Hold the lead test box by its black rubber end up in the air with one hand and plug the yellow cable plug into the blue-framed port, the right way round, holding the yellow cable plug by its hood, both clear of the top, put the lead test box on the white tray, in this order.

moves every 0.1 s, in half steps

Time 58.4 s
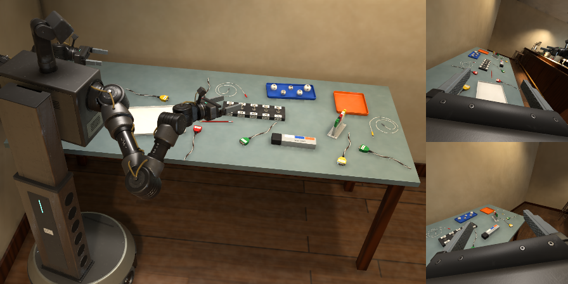C542 R528777616585507552552472419110e450800527 L383805734600507494494490401110e269840724

hold
B500500498
B500500492
B500500483
B500500475
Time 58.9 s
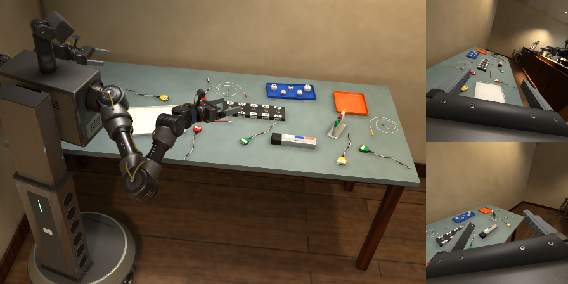C542 R528776610587507549549472418110e448800524 L386805733599507490491490401110e272840725

R500500497 B500500467
R500500497 L501500498 B500500459
R500500497 B500500452
L501500498 B500500446
R500500497 B500500440
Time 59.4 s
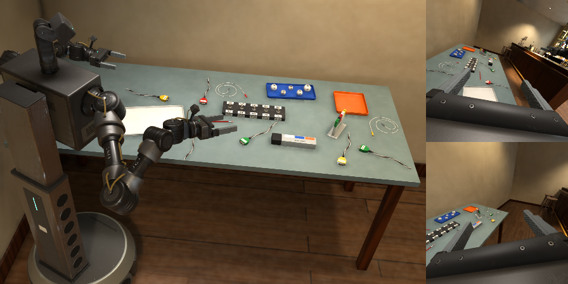C542 R524777580594507534535472411110e432800510 L405805725596507474475490404110e289840736

B500500432
B500500429
L501498498 B500500424
B500500421
R498500499 L500500500 B500500417
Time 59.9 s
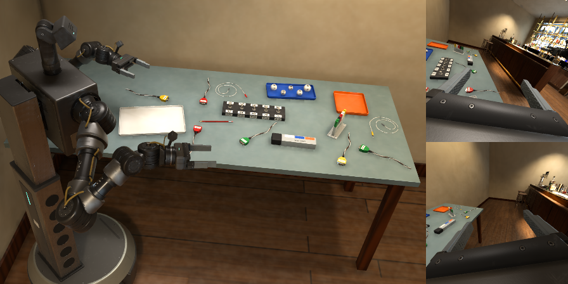C542 R507777533599507507509472405110e400800492 L432805705586507449449490414110e323840747

B500500415
L500500500 B500500414
B500500414
B500500415
B500500416
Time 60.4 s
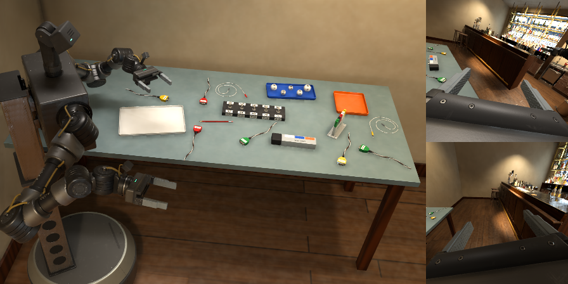C542 R473777488597507476479472406110e358800482 L455805674566507425425490434110e364840748

B500500418
B500500421
B500500424
B500500429
L499500502 B500500435
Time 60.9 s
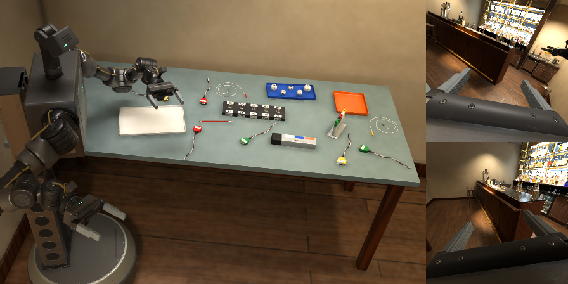C542 R432777458587507451454472416110e319800484 L466805642542507410410490457110e400840738

R502498501 B500500440
B500500447
B500500454
R502500501 L500500503 B500500461
B500500469
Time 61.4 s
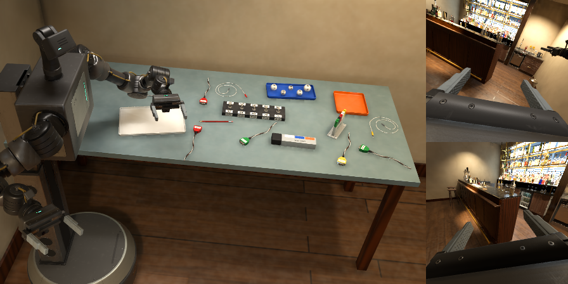C542 R403777446577507436440472425110e295800491 L468805621526507404404490473110e421840726

B500500478
R502500501 B500500486
R503500502 L500500503 B500500493
B506500498
B518500501
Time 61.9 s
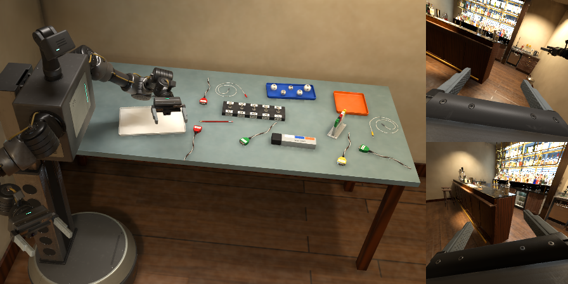C542 R397776444574507433437472427110e290800494 L469805617522507403403490477110e427840723

B532500501
B544500501
B554500500
B561500500
B564500500
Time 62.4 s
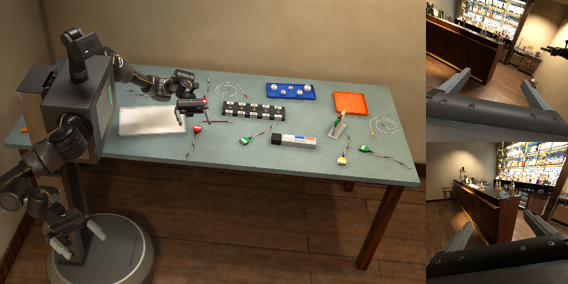C542 R425777442574507433437472427110e313800492 L496805615522507403403490477110e450840721

B563500501
B559500500
B552500500
B541500500
B528500500
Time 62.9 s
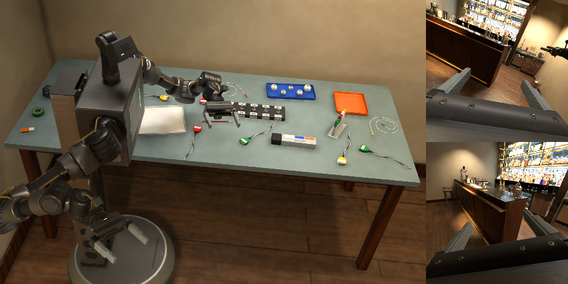C542 R453777440574507433438471427110e342800490 L524806614522507403403489477110e479840719

B515500500
B504500503
B499500511
B499500521
R504498501 B500500531
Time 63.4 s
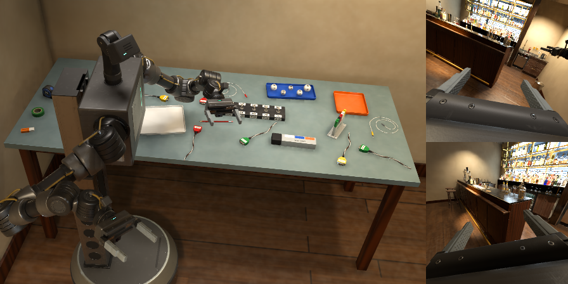C542 R460777442577507436440472425110e349800488 L525805618526507404404490473110e479840721

R509500502 L505502504 B500500540
B500500549
B500500557
R499498502 B500500564
L499500502 B500500570
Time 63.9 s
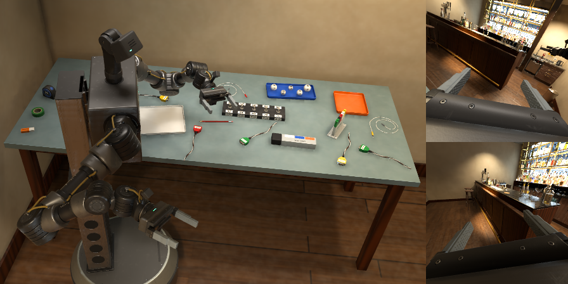C542 R494776457588507453457472415110e374800480 L522805642545507411411490455110e458840733

B500500576
B500500580
L499500502 B500500582
R499498502 B500500583
B500500583
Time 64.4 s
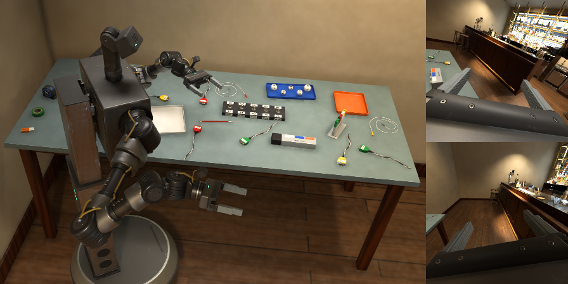C542 R536776491598507481484472406110e414800477 L508805676569507428429490431110e421840744

B500500582
B500500581
B500500577
B500500571
R498500499 B500500566
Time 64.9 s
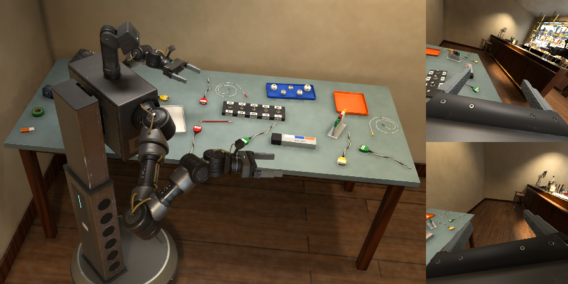C542 R565776533599507509510472405110e453799485 L487805703586507450451490413110e384840744

B500500561
B500500553
R498500499 L501500498 B500500545
B500500535
R500500497 B500500526
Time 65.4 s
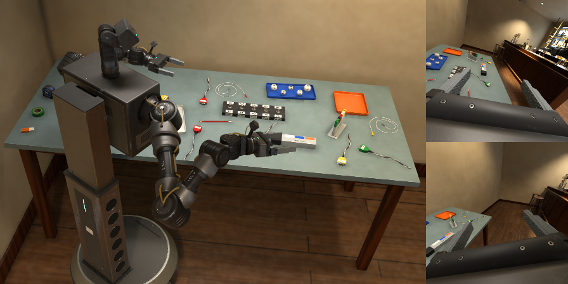C542 R577776561596507525526472408110e476800496 L471805715594507465466490406110e360840738

R500500497 B500500515
R499500494 L503500500
hold
L501500498
hold
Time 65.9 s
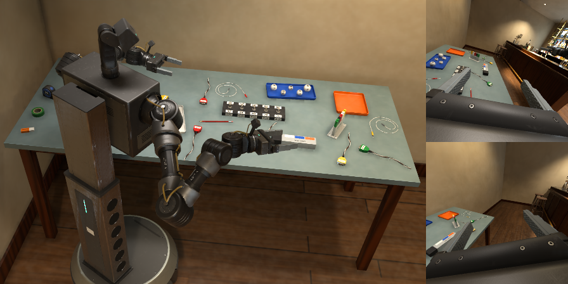C542 R578777563596507527528472408110e478800498 L469805716594507467468490406110e357840736

hold
R502502507502498501500 L498502503
R516514539503490510500 L491512516502500507500
R530528577504482518500 L482524531507502515500
R539542606505476526500 L477534545510502520500
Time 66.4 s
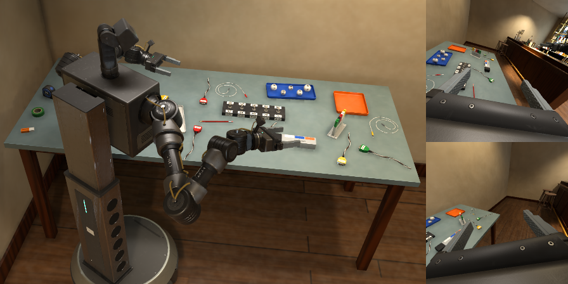C542 R581780573593514535537476410110e485796499 L467808720593514467468491406110e355838738

R538550614506476529500 L475540551511502523500
R532554612505478531500 L473542550511502523500
R526558611504480532500e610456539 L472540549511502523500
R522562608502482534500 L472542549511502523500
R520564609501484533500 L473544550511502523500
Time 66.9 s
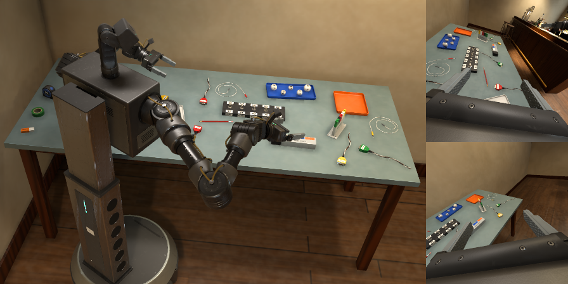C542 R589794600578535551557492418110e511784506 L460819732588534467468493406110e349828745

R515570605500486534500 L473544550511502523500
R509574603497490535500 L472546549511502523500
R505576598496494536500 L473544547511502523500
R503578597493496537500 L474546545511502523500e491454523
R501582593493498537500 L476548547512502524500e488448523
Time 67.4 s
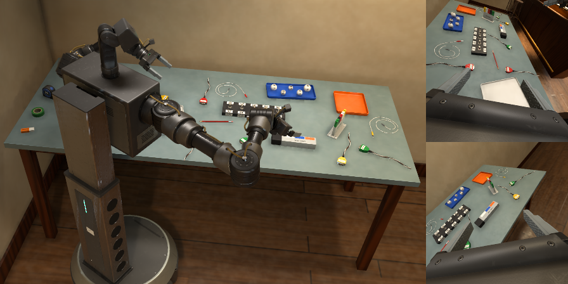C542 R591813625560558554562508422110e535776524 L454830744579553470467495406110e346820750

R499586593491502536500 L475550548512502524500e488444523
R495590588488506533500 L474550545511502523500e495450521
R493590587486510532470 L474552545511502523460e499454519
R491592583485514531500 L475554544511500523460e507460518
R492592581483516530500 L479556542512500524460e513462517
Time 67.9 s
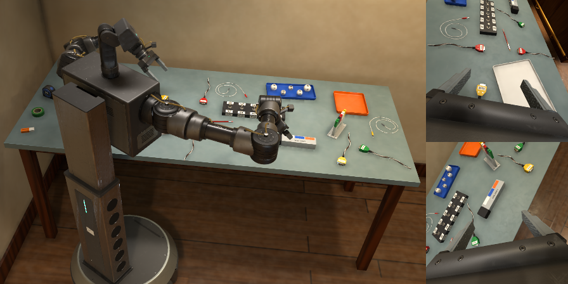C542 R590835647545578543552516416096e554776552 L448843755567569474466497406102e345808754

R492594578481522526500 L482556539512502524500e519470514
R493592577481526523500 L481558536512502524469e523474512
R493590577479532519500 L484560533511502523500e526476512
R495588578478538513500e511522671 L486562529511502523500
R497580582479548505500e492520690 L491558523509502522500
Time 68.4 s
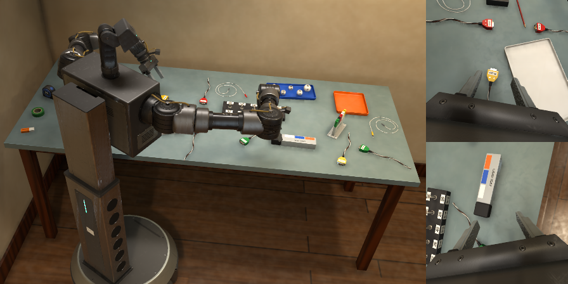C542 R588858666538591518526508404080e561780590 L444857763552583480465499406064e350802757

R500570584482554497500e473512696 L495554516509500519500
R501550583487556491500e457504687 L500550510508500516500
R502530571492550484500e447494664 L500542503507500515500
R503510547497532488500 L501524498506502509500
L500508500
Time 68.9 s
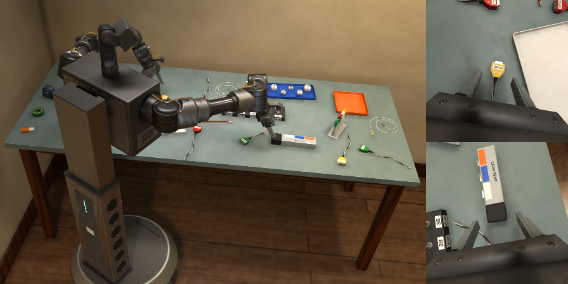C542 R588867682547588495489500401080e552782630 L444867765542589484464500407064e358803758

L500500497502500501500
R501498496501500498500 L501498496
hold
hold
hold
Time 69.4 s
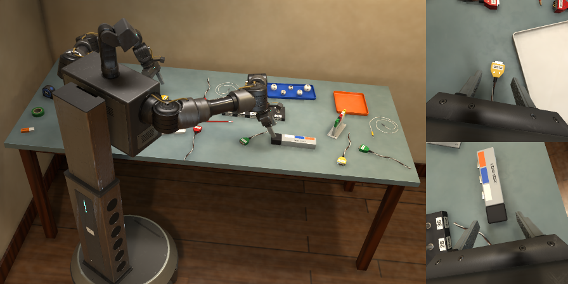C542 R589867682548588495489500401080e552782631 L444867765541590484464500407064e358803758

hold
R501500498
hold
hold
hold
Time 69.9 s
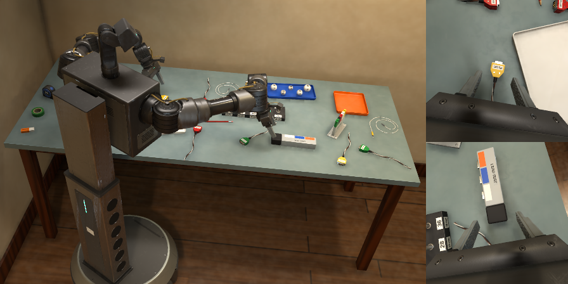C542 R589867682548588495489500401080e552782631 L444867765541590484464500407064e358803758

R512526501500502500500 L510526493
R522554501500504500500 L521554488500498500500
R530568500 L528570486
R530560500 L527562490
R523542499500500500500 L520546493
